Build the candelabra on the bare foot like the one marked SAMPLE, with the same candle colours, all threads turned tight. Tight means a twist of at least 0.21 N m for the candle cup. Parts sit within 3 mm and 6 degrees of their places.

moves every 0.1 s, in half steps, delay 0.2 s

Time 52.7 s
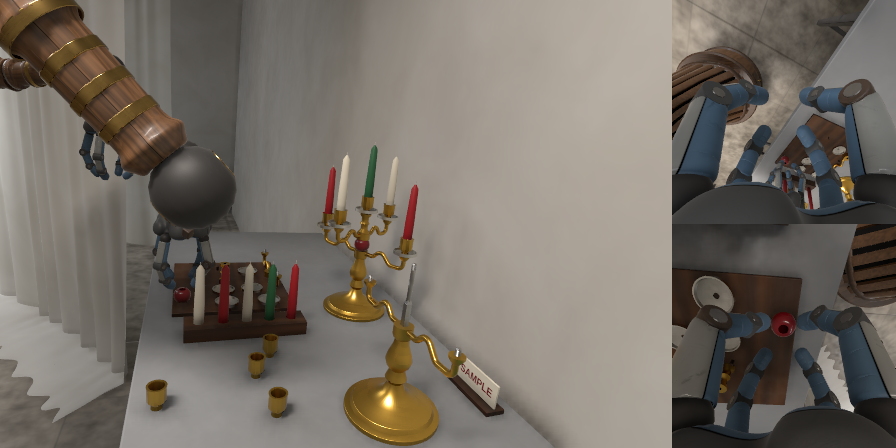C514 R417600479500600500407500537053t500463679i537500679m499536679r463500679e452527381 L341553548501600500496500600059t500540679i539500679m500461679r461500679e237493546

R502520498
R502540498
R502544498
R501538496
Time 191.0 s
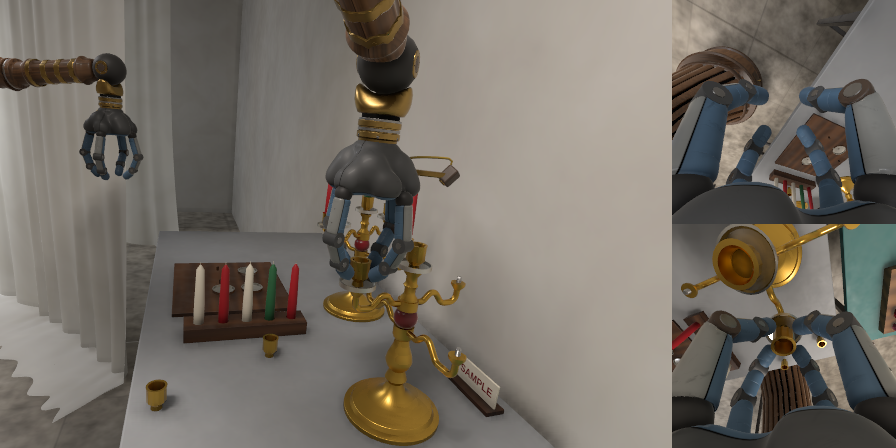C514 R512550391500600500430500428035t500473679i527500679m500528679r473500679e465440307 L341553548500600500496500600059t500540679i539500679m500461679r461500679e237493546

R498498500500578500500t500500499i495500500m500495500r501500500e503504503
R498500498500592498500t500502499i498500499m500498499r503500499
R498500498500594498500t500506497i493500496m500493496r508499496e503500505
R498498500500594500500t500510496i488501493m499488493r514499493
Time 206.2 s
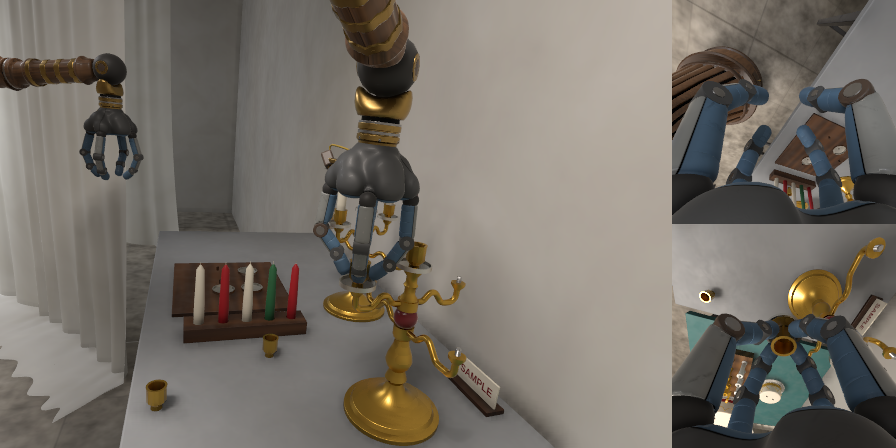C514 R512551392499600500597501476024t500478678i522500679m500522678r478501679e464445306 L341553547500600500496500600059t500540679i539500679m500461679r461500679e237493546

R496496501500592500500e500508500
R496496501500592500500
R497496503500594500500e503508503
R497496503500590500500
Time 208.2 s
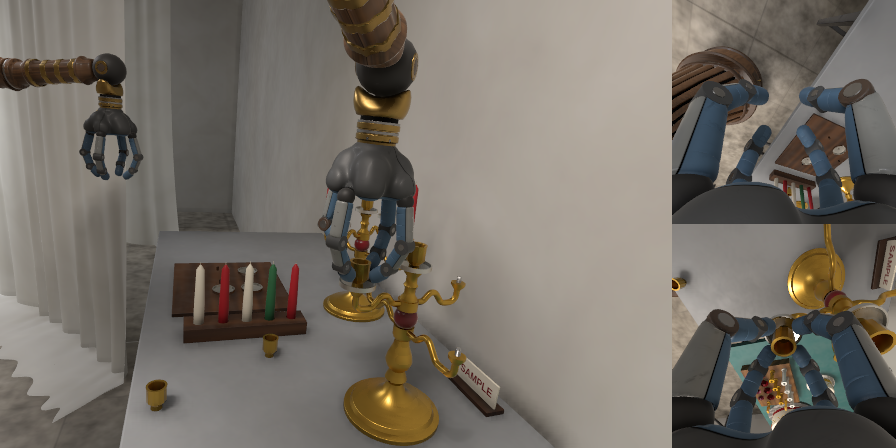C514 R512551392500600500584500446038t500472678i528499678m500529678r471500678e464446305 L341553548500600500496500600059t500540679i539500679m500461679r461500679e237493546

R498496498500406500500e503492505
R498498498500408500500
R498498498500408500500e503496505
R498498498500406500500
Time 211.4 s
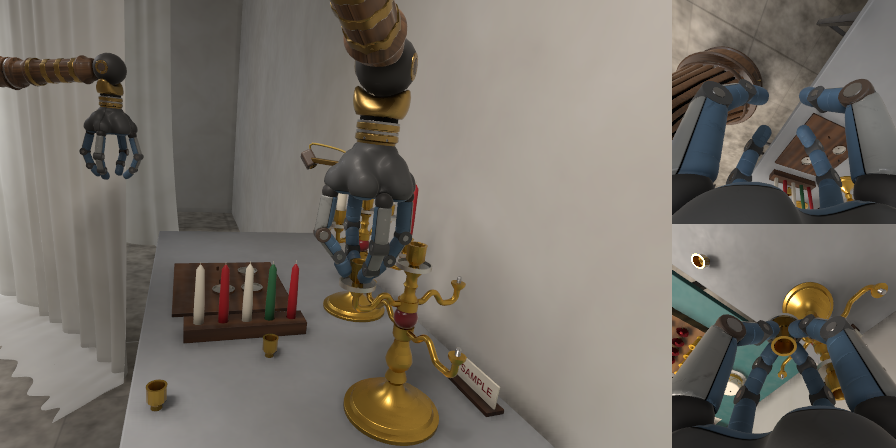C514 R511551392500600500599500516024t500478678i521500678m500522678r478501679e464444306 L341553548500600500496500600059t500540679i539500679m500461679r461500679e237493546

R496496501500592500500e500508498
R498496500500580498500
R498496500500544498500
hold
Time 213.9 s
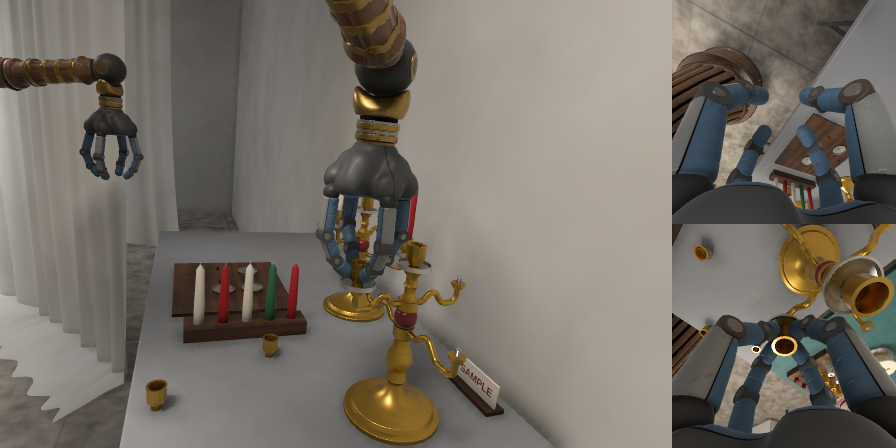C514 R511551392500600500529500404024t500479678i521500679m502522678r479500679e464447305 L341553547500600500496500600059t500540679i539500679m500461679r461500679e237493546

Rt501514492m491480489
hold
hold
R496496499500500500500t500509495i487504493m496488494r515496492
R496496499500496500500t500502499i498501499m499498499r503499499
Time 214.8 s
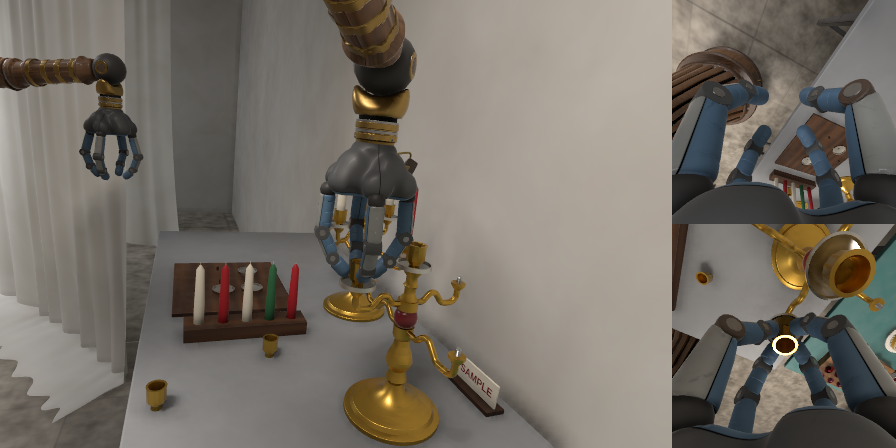C514 R511551392500600500513500401027t500477679i525499680m503524679r478502679e463448304 L341553547500600500496500600059t500540679i539500679m500461679r461500679e237493546

R498498500500410500500t500494500i505500499m499506500r494499500e506494509
R498498498500408500500t500495500i505501499m498506500
R498498498500408500500i503501500m498504500r496499500e503494505
R498498498500408500500m499500500
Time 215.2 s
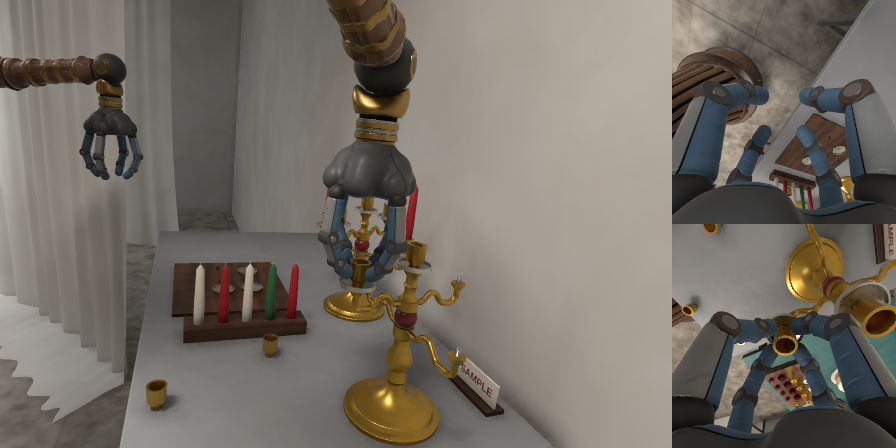C514 R511551392500600500568500426036t500473678i527499679m502528678r473501679e464446305 L341553548500600500496500600059t500540679i539500679m500461679r461500679e237493546

R498496500500408500500e506492509
R498496500500410500500
R498500498500410500500e506492509
R498500498500408500500
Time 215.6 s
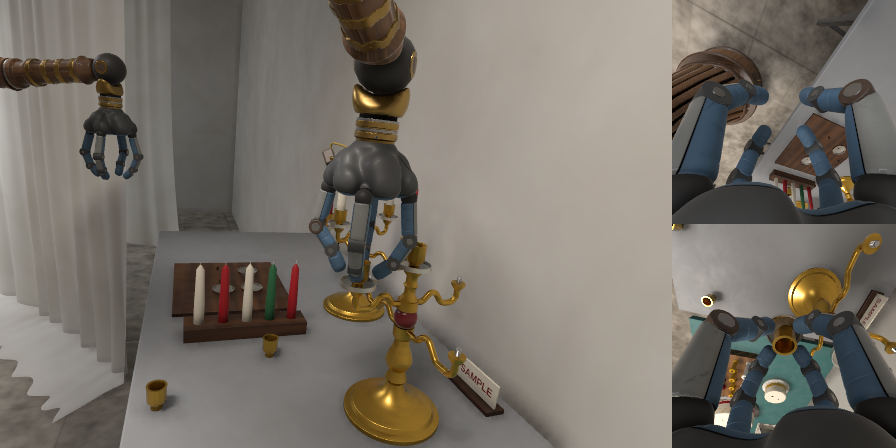C514 R511550392500600500599500489039t500471679i529500679m501530679r471501679e464445305 L341553548500600500496500600059t500540679i539500679m500461679r461500679e237493546

R498496498500428500500
R498498498500468500500
R498498498500494500500
hold
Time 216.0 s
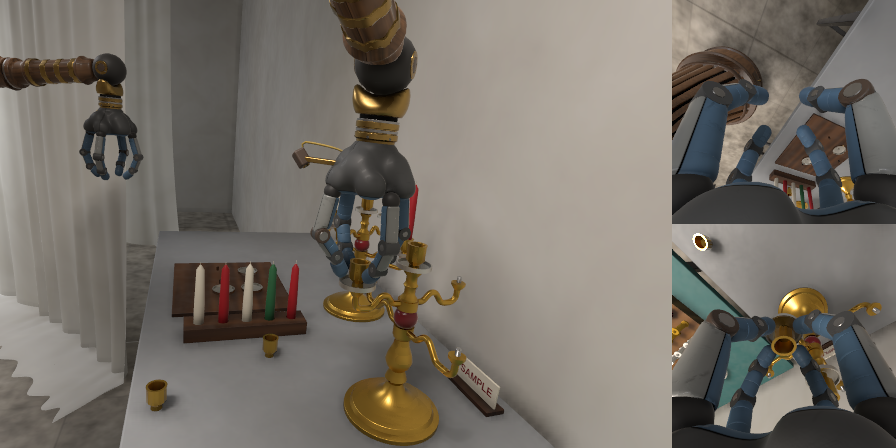C514 R511551392500600500589500545039t500471679i529500679m501529679r471501679e464444305 L341553548500600500496500600059t500540679i539500679m500461679r461500679e237493546

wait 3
R498500500
hold
R498498498
hold
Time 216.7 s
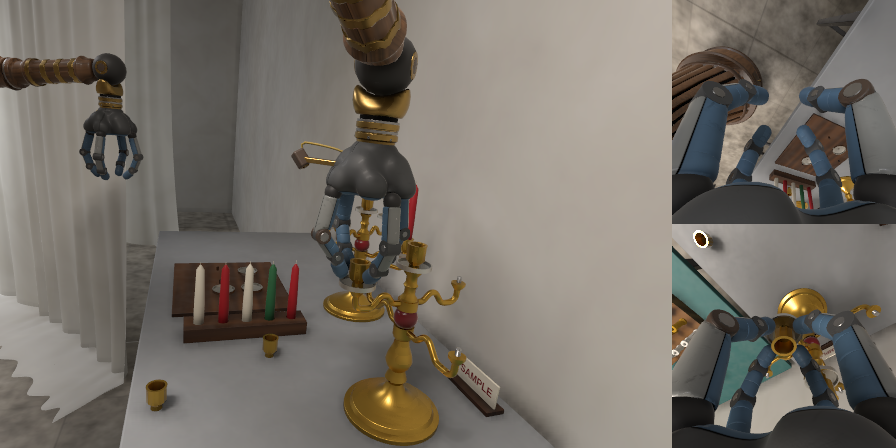C514 R511551392500600500589500545039t500471679i529500679m501529679r471500679e464444306 L341553548500600500496500600059t500540679i539500679m500461679r461500679e237493546

hold
R498498500500502500500t500502500i497500500m499498500r502500500
R498498500500504500500t500504500i495500500m499496500r505500500
R498498498500508500500t500504500i495500500m500495500
R498498498500516500500t500504500i495500500m500495500r505499500
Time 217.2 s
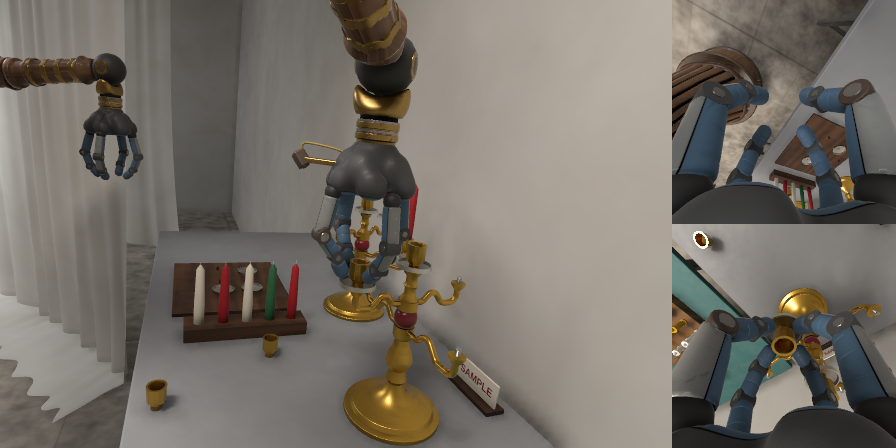C514 R511551392500600500590500544037t500472679i528500679m500528679r472501679e464444306 L341553548500600500496500600059t500540679i539500679m500461679r461500679e237493546

R498498500500546500500t500504500i495500500m500495500r505499500e503502505
R498498500500578500500t500504500i494500500m500499500r505500500
R498498500500590500500t500499500i498500499m500499499r501500499e503504503
R498498498500592500500t500504497i491501495m499491495r509499495
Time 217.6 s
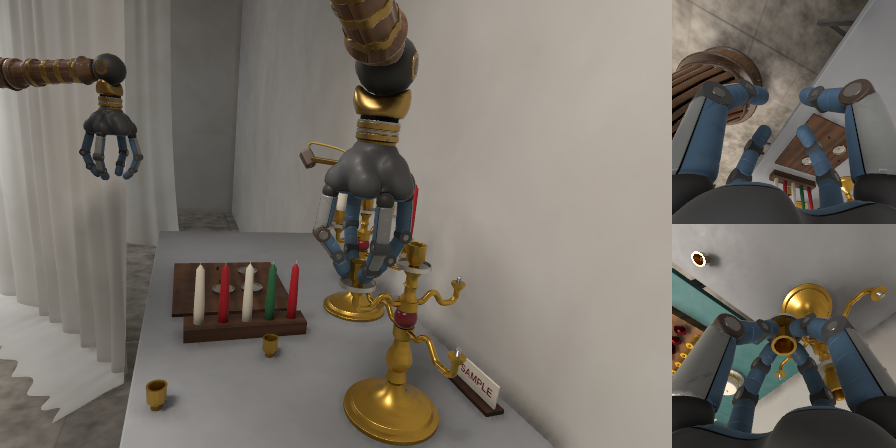C514 R511551392500600500598500519027t500477679i523500680m500524679r476500680e464444306 L341553547500600500496500600059t500540679i539500679m500461679r461500679e237493546

R498498498500594498500t500510494i483502490m499482491r518498490e503508503
R498498498500592498500t500515492i477502487m499478488r523499487e500506500
R498498498500564500500t500513493i479504488m497480489r521497488
R498496498500526500500i481508489m493481490r520493489
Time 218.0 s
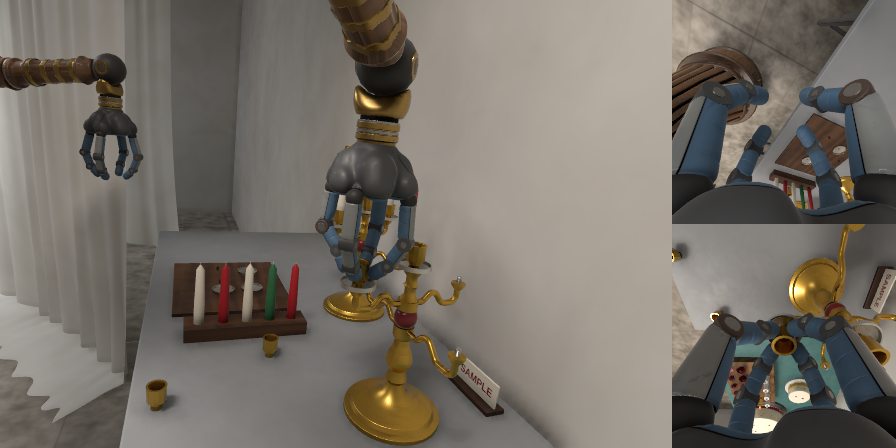C514 R511551392500600500587500450025t500478678i521496679m503522678r478503678e464446305 L341553548500600500496500600059t500540679i539500679m500461679r461500679e237493546

Rt500513493i480511488m491480489r521490488
Ri480512488m490480489r521488488
Rt500512494i481507489m495482490r520493489
R496496499500502500500t500505497i492504496m496492496r509496496
R496494499t500499500i501500500m500501500r500501500
Rr499500500
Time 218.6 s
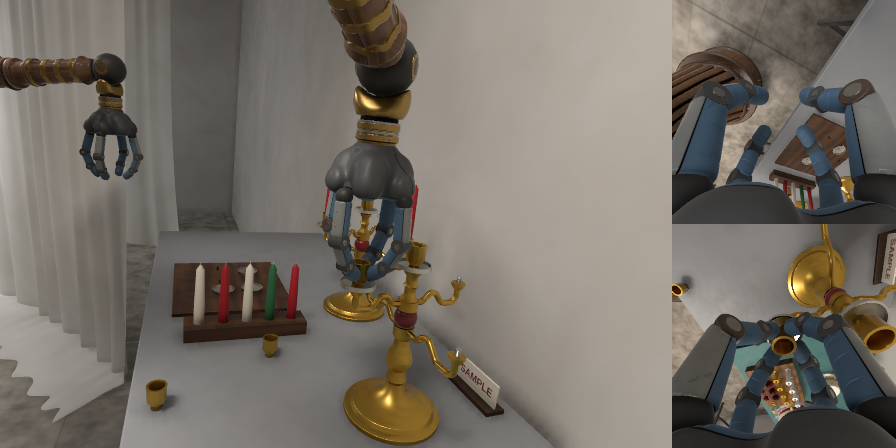C514 R511551392500600500575500434023t500479678i520494678m506521678r478506678e464446305 L341553548500600500496500600059t500540679i539500679m500461679r461500679e237493546

R498494498t500499500i501501500m499501500r498499500
R498480500t500498500i501501500m499502500r498499500
R497462503t500496499i503501499m499503499r496499499
R492456520500498500500t500490500i512504499m497510500r490497500e509472514
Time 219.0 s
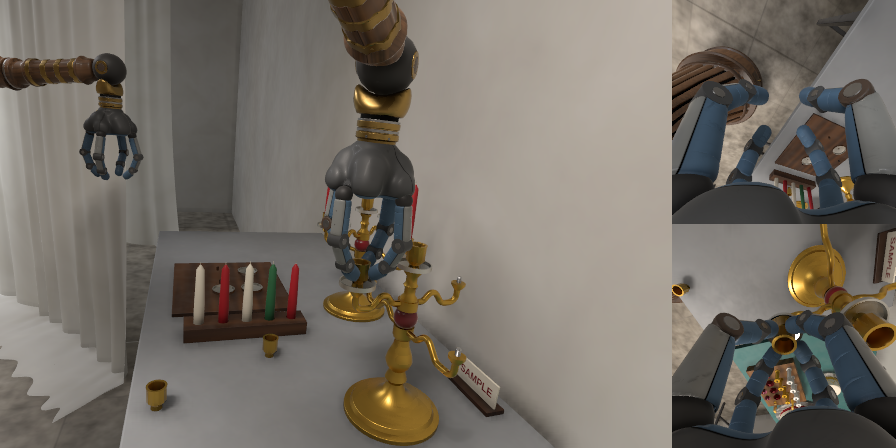C514 R511550392500600500575500434028t500476678i523493679m506524678r476506679e464446305 L341553547500600500496500600059t500540679i539500679m500461679r461500679e237493546

R489458543500496500500t500485501i517505500m496515501r485496501e519474529
R479478570500496500500t500485501i517504501m496516501r484496501e532492548
R467504590500494500500i511502501e539508561
R460522595500494500500i506501500m498506500r494498500e540518567
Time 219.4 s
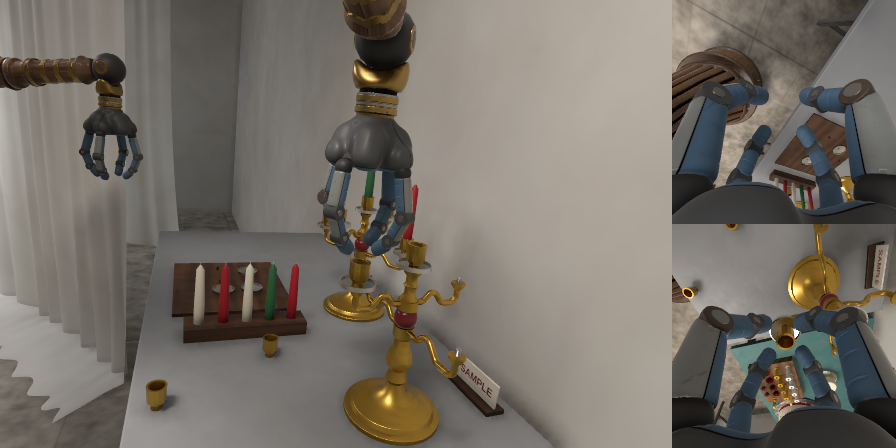C514 R510542398500600500576500435052t500463678i536498678m502535678r465503679e465441307 L341553547500600500496500600059t500540679i539500679m500461679r461500679e237493546

R453534589500494500500i502501500e539530571
R448538586500494500500t500499500e534534568
R445540582502494500500e531534571
R443542581502496500500e528540576
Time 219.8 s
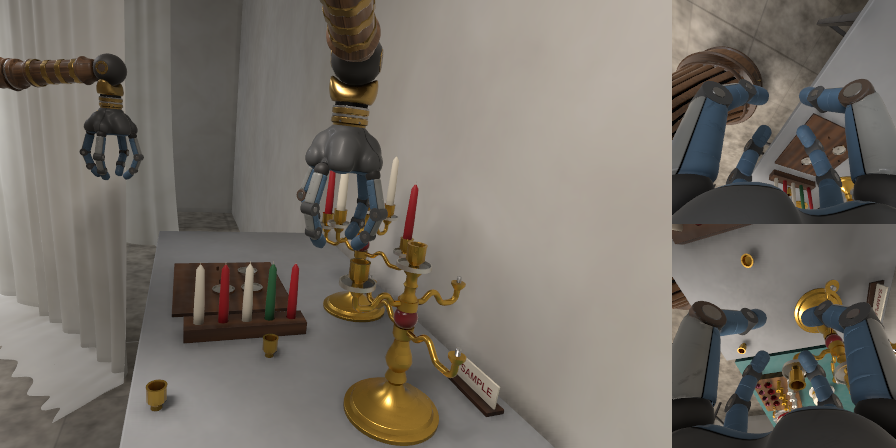C514 R501547419500600499579500439067t500457679i543499679m500543679r457500679e474444321 L341553548500600500496500600059t500540679i539500679m500461679r461500679e237493546

R443538583502496500500e526536578 Le504500501
R441540583502494500500e524536585
R443538583500494500500e520540586
R443536583500494500500e515538585
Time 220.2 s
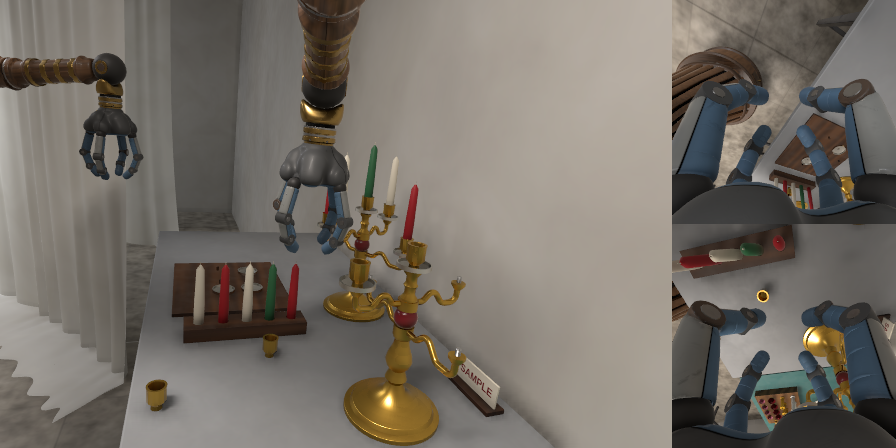C514 R489557438500600500581500441068t500456679i543500679m500544679r456500679e480452338 L341553547500600500496500600059t500540679i539500679m500461679r461500679e237493546

R443540583502494500500e510542590
R443538583502494500500e506540589
R445536582502494500500e501538594
R447542582502494500500e496540591
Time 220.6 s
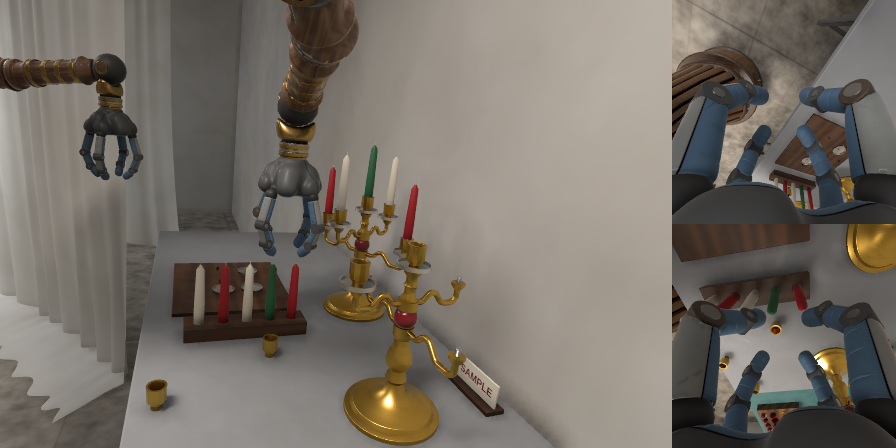C514 R477566457500600499584500445068t500456679i543500679m500544679r456500679e484460357 L341553548500600500496500600059t500540679i539500679m500461679r461500679e237494546

R453550581502494500500e490544592
R459556579502494500500e485546594
R463558578e480544591
R464562578502496500500
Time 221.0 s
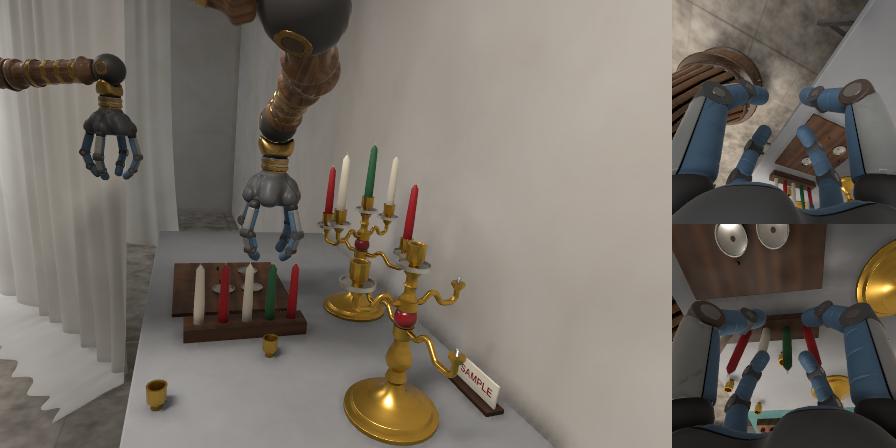C514 R466577476500600499586500449068t500456679i543500679m500544679r456500679e483469377 L341553548500600500496500600059t500540679i539500679m500461679r461500679e237494546

R466562577502494500500
R470566575502494498500
R472570568502494498500e459544581
R479562550504494499500e465536561
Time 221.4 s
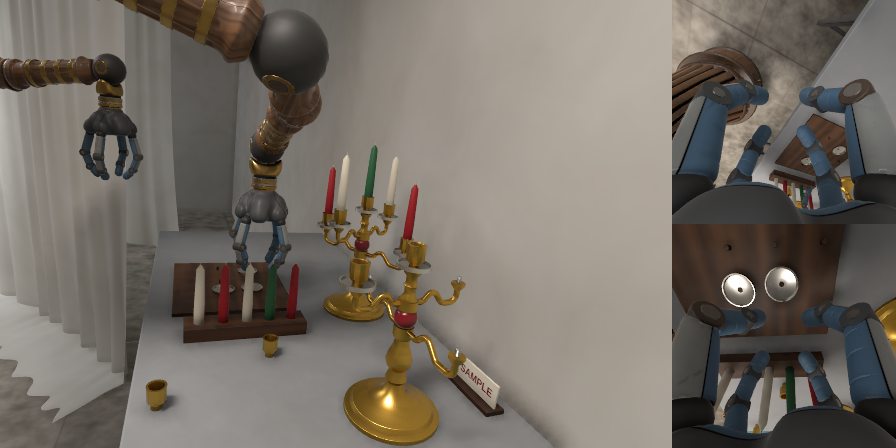C514 R458591494499600499588500452068t500456679i543500679m500544679r456500679e478479398 L341553548500600500496500600059t500540679i539500679m500461679r461500679e237494546

R490550527
R497532507
hold
hold
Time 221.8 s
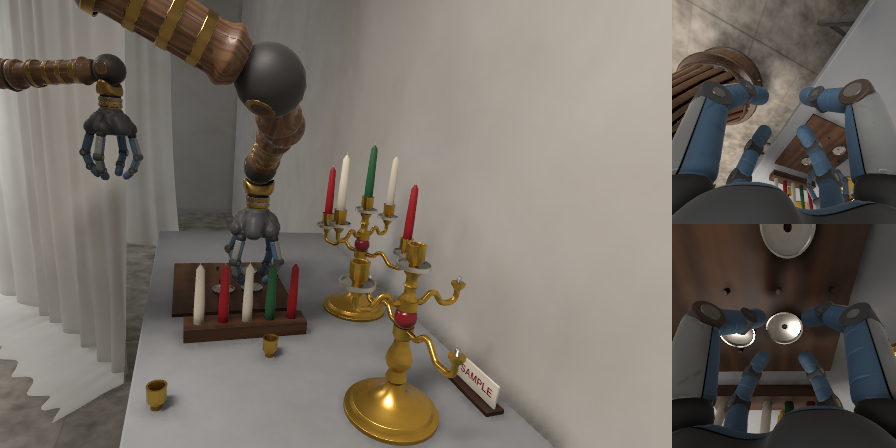C514 R454604504500600499589500455068t500456679i543500679m500544679r456500679e470488411 L341553548500600500496500600059t500540679i539500679m500461679r461500679e237494546

hold
hold
hold
hold
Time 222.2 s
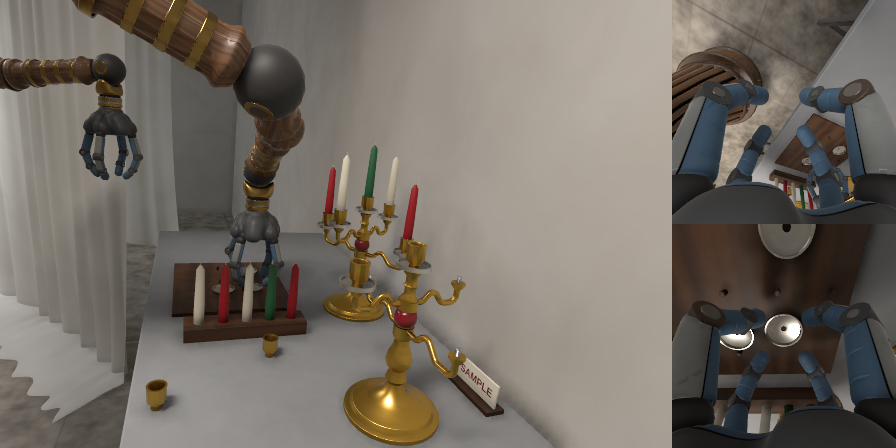C514 R454605504500600500589500455068t500456679i543500679m500544679r456500679e470489411 L341553548501600500496500600059t500540679i539500679m500461679r461500679e237494546

R503498497
hold
hold
R497512495
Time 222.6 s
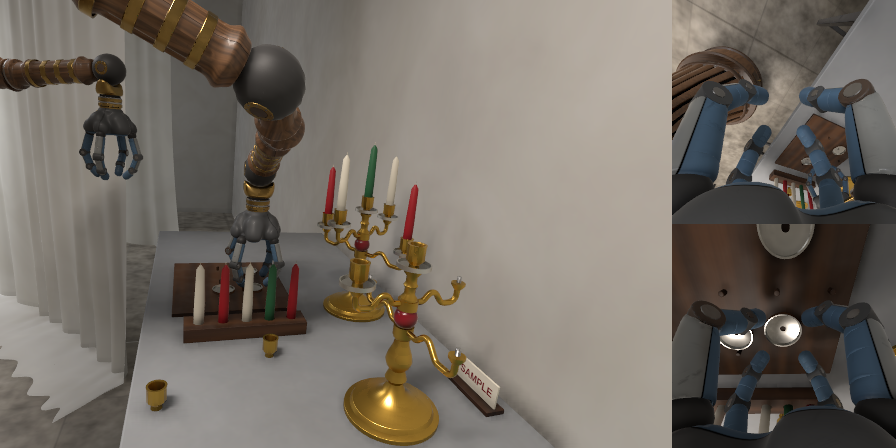C514 R455605504500600500589500455068t500456679i543500679m500544679r456500679e470489411 L341553548501600500496500600059t500540679i539500679m500461679r461500679e237494546

R496524493
R499528494
R502522498
R499512496
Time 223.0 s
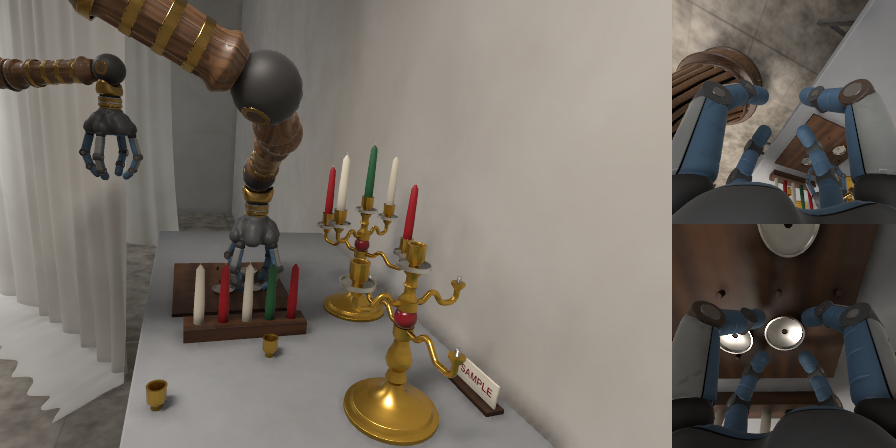C514 R454608504500600500589500455068t500456679i543500679m500544679r456500679e469491411 L341553548501600500496500600059t500540679i539500679m500461679r461500679e237494546

R499504496
hold
hold
Rt500504500i496500500m500496500r505500500
R500500498500498500500
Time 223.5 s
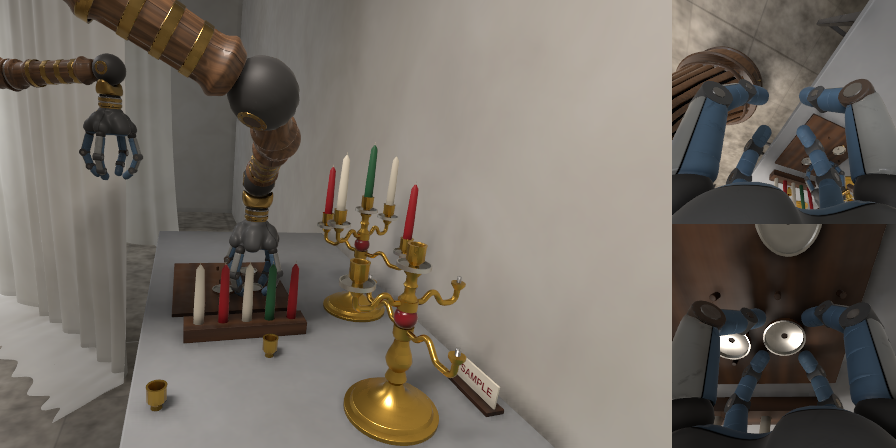C514 R454611503500600500589500455068t500456679i543500679m500544679r457500679e468493411 L341553548501600500496500600059t500540679i539500679m500461679r461500679e237494546

Rt500504500i495500500m500496500
Rt500504500i496500500m500496500r505500500
Rt500504500i496500500m500496500r505500500
Rt500504500i496500500m500496500
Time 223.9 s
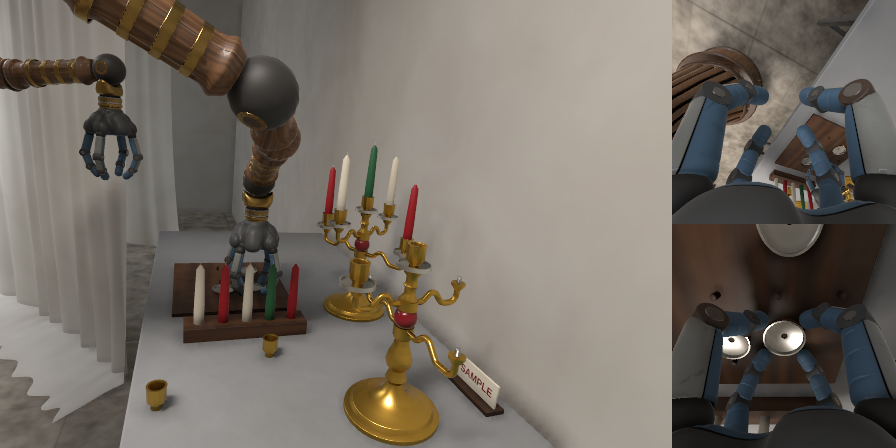C514 R454611504500600500590500456060t500461679i540500679m500540679r461500679e468493411 L341553548501600500496500600059t500540679i539500679m500461679r461500679e237494546

Rt500504500i495500500m500496500r505500500
Rt500499500i499500500m500499500r501500500
R500500498t500504498i493500497m500493497r507500497
R500496498t500509496i487500494m500487494r513500494e500494508
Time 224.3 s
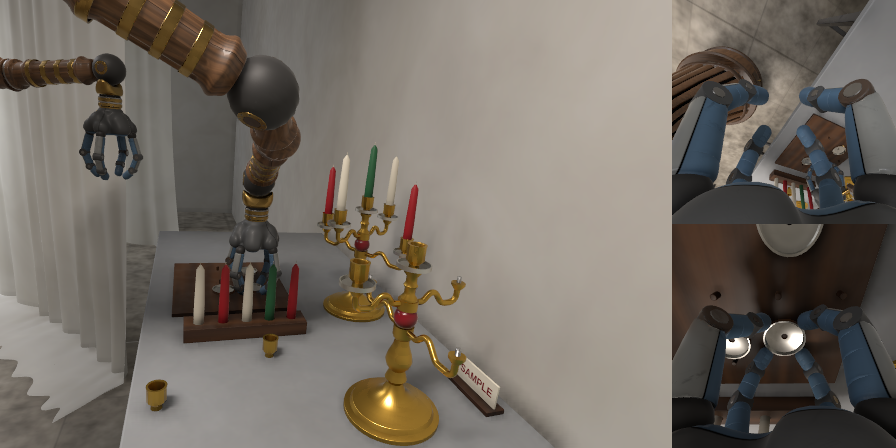C514 R454611504500600500590500456053t500464679i537500679m500537679r464500679e468493411 L341553548501600500496500600059t500540679i539500679m500461679r461500679e237494546

R501478496t500512495i482500492m500483492r518500492e507484503
R506454488m500484493e516476488
R515434466i484501493e529464465
R526424445e538454444
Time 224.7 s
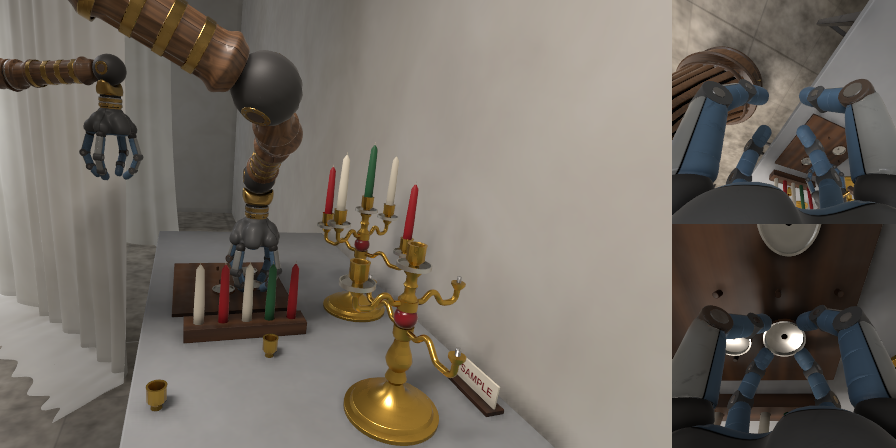C514 R454608503500600500590500456050t500465678i535499678m500535678r466500678e469491411 L341553548501600500496500600059t500540679i539500679m500461679r461500679e237494546

R536422432m499485494e538454434
R542424431e535452428
R546424434e529450432
R551424437e526448433
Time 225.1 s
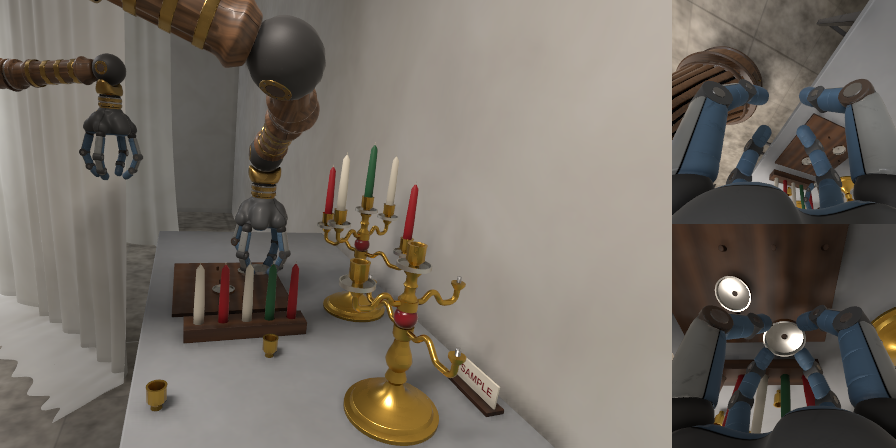C514 R461592491501600501590500456050t500465678i535499678m500535678r466500678e477481398 L341553548501600500496500600059t500540679i539500679m500461679r461500679e237494546

R558426438e521450438
R561430437e516454435
R561436433e512458434
R559444427e508458428
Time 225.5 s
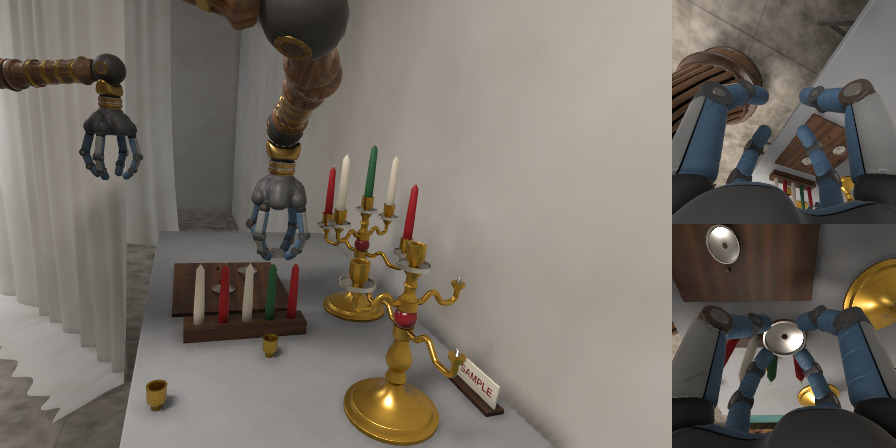C514 R473575478500600501590500456050t500465678i535499678m500535678r466500678e483469382 L341553548501600500496500600059t500540679i539500679m500461679r461500679e237494546

R563450424e504462429
R567454423e500466430
R569460427e496474439
R574466430e495474442
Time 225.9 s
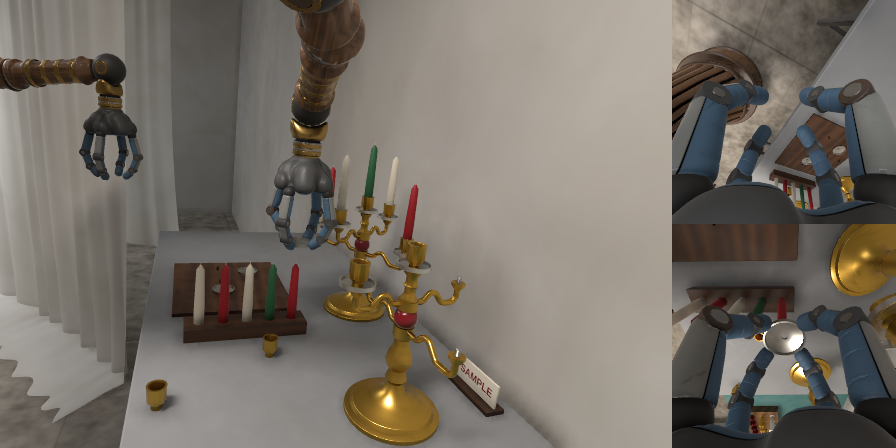C514 R486563462500600501590500456050t500465678i535499678m500535678r466500678e485460364 L341553548501600500496500600059t500540679i539500679m500461679r461500679e237494546

R579468433e493478450
R581470434e494484456
R584468436e494478464
R583468440r516499493
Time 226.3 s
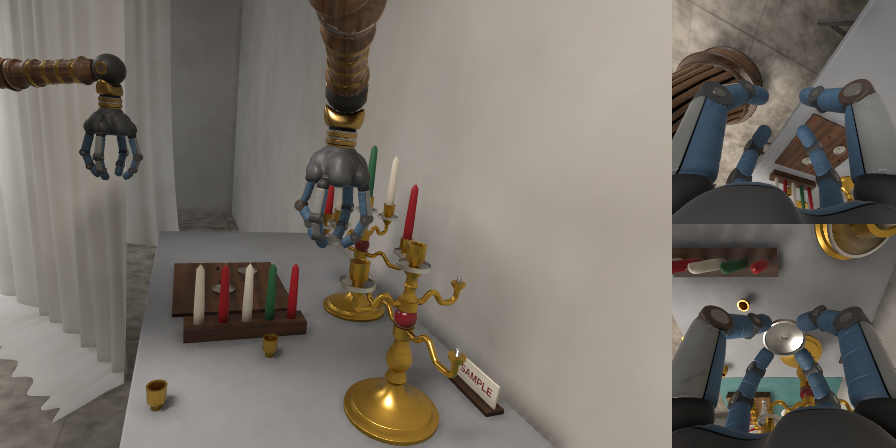C514 R503555446500600500590500456050t500465678i535499678m500535678r466500678e483454350 L341553548500600500496500600059t500540679i539500679m500461679r461500679e237494546

R586460447500502498500
R586466447e498490490
R589464451e500486498
R591468450e501492504
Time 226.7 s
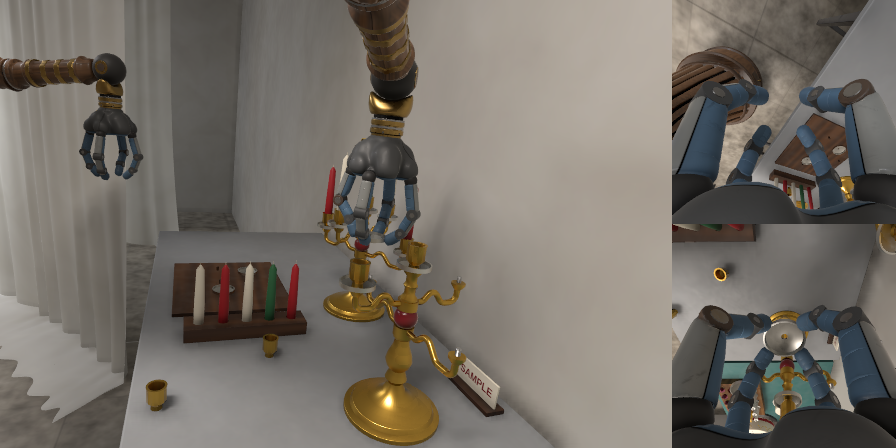C514 R523548433500600500589500455050t500465678i535500678m500535678r466500678e482450341 L341553548500600500496500600059t500540679i539500679m500461679r461500679e237494546

R590478446e505500511
R587488443e502504510
R576506436e501512504
R560524431
